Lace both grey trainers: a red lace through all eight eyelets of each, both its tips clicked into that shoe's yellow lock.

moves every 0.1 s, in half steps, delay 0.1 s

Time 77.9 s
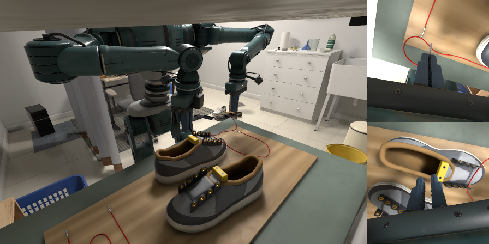C526 R505570380486599506557503582012e441509357 L551582436499600494430495429003e600512495

R559512548473566542500 L427510447485526490500e493514393
R556514546471556536500 L427510447483520489500e485520392
R546516540477540528500e599496557 L425512446479512484500e471528383
R534516532484524518500e573490550 L421510446474508481500
R521516523490512508500 L419510445468506476500
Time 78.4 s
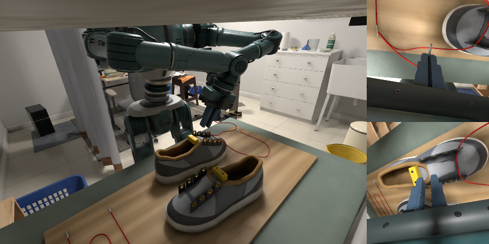C526 R519574391459591498580538546012e469509368 L532585423508597478418494443003e596516470

R512520518 L422510447464504474500
R507524514 L433510456468504479500
R506526513 L449510464478502486500
R503530514 L469512475488502492500
R500528512 L485512483
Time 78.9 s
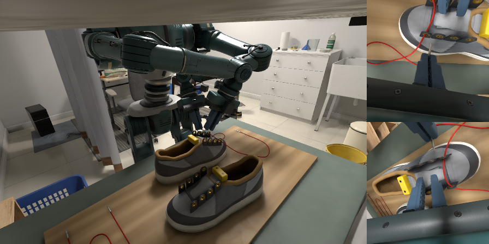C526 R522580396457590497581540542012e476511374 L514588411524585453416494447003e576528442

R498518506 L495508490500500500500
hold
hold
hold
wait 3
R496506502 L503498495
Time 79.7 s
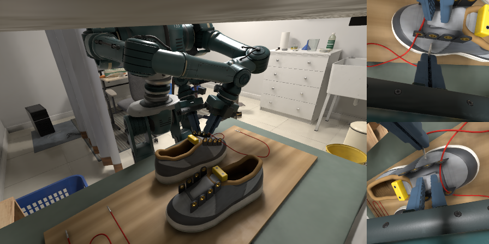C526 R521583397457590497581540542012e477513374 L513589409524585452415494447003e573529440

R492514505503498499500 L509496489498498499500
R493516503 L513494484
R497514501 L512494482
R499512502 L513494480
R498510503 L512496482
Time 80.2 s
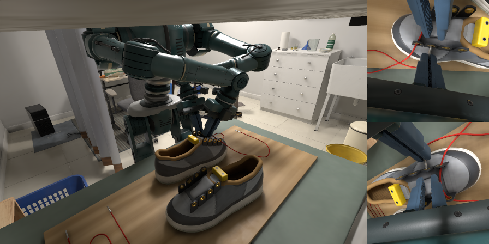C526 R520586397457590498581539544012e476515374 L516588406525584452416495446003e575527440

L508498488
hold
hold
R500500500500500500488
hold
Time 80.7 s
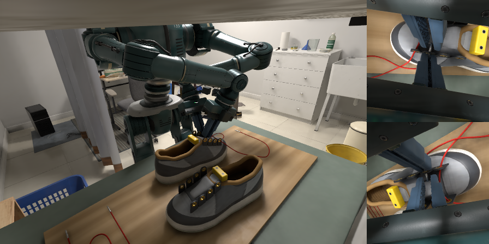C526 R520587398457590497581539544009e476515374 L517587404525584452416494446003e576526441

hold
hold
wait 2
L500500500500500500510
hold
hold
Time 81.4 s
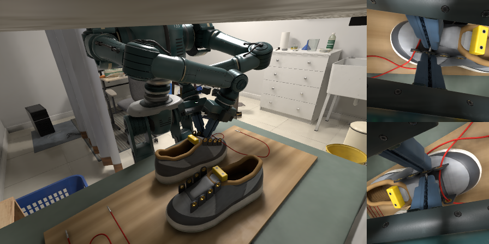C526 R520587398457590497581539544003e476515374 L517587404525584452416495446005e576526441

hold
R502498497 L499494502
R507496490 L497484505
R510496485 L497478505
R512496482 L498478503
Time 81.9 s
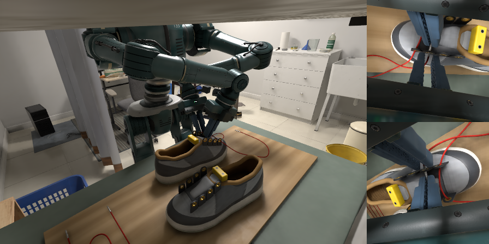C526 R521587397457590498581539544003e476515374 L517586404525584452416495446013e576525440

R513496480 L499482502
R515496481 L500486500
R513494484 L501486498503500499507
R508494491503500499500 L503488495506500502500
R503492495509500501500 L504490491509500504500
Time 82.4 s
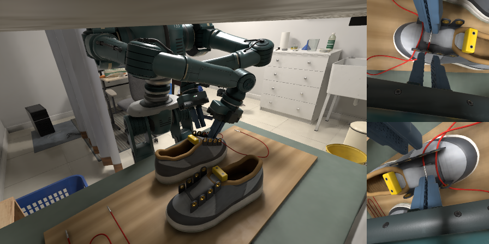C526 R524586392457590498581540544003e478515375 L516581405525584453416495446017e576522440

R502490497514498504500 L507492486514498504500
R502488497520498506500 L509496482517498507500
R503486499524498506500 L513498477522498507500
R503488499521500504500 L512498482517500506500
R501494498511500502500
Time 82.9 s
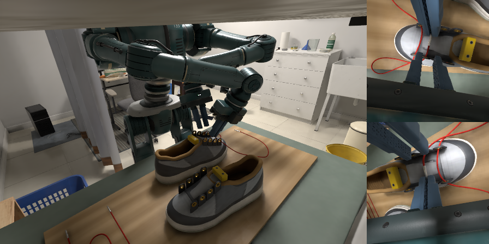C526 R525582391453587513579534551003e478516376 L519579400521592468417500445020e578518441

hold
R499500502
hold
hold
hold
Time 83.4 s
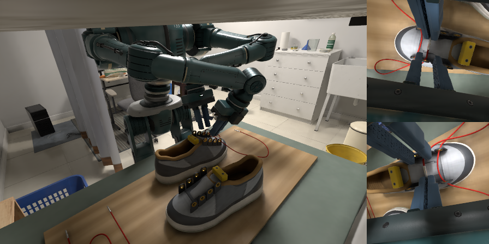C526 R525582391453587515578534552003e478516376 L519579399520593469416500445020e579518441

hold
hold
L506504494503498499492
L513508487
L513508487
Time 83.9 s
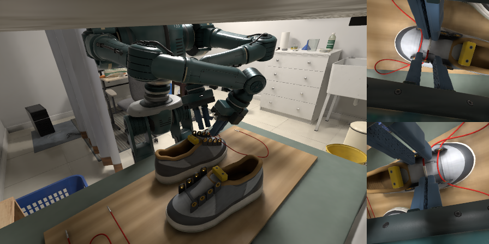C526 R525582391453587515578534552003e478516376 L520579399520593470417500445016e579518441

L509506489
hold
hold
L500500500500500500488
hold
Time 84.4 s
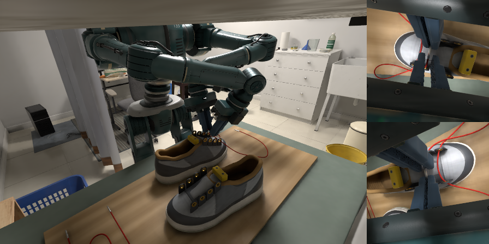C526 R525582391453587515578534552003e478516376 L522580397520593470417501445012e579519442

hold
hold
hold
hold
R500500500500500500510
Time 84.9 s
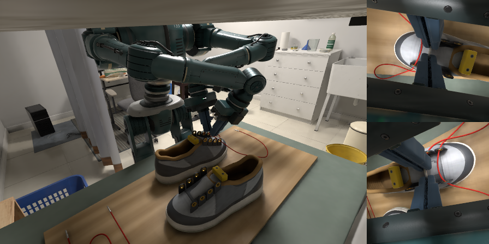C526 R525582391453587515578534552003e478516376 L522581397520593470417501445003e579519442

R500500500500500500509
hold
hold
R503498495
R508494488
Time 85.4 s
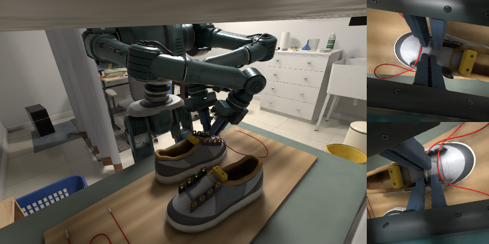C526 R525582391453587515578534552012e478516376 L522580397520593470417501445003e579519442

R510494488 L500500500497498508500
R508496491 L499500497495498518500
R507498493 L501502498494498527500
R505498492 L501500498494498532500
R507500490503500499500 L499502497495498530500
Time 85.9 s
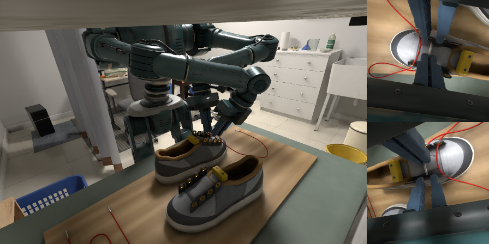C526 R527581388453587515578534552012e479516377 L522581396509594468418489444003e583520447

R507504490507502497500 L499504497496498524500
R507504490510502495500 L499504497496498521500
R507504490510502495500 L499502497496500521500
R507506490512502493500 L500502500498500518500
R505508492514502493500 L500506500500498512500
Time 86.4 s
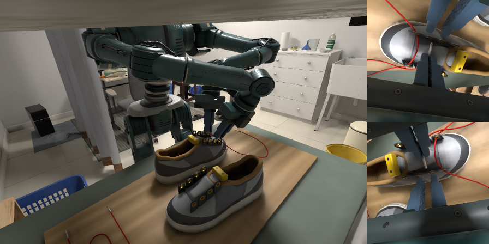C526 R528581385455587522580528553012e480517378 L522581396487593464424468444003e590524459

R505508492517502492500 L501506498499500509500
R504508493517502492500 L498506499499500509500
R502514497520502491500 L500508500
R499526502523502491500 L500514500
R497526505517502492500 L500514500
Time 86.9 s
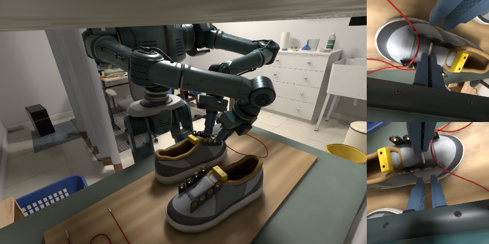C526 R530584383463585537583513555012e478521377 L522583396479591464428461443003e591526463

R498512503508502495500
hold
hold
R499502502 L501502498499500502500
R498504503 L504504498
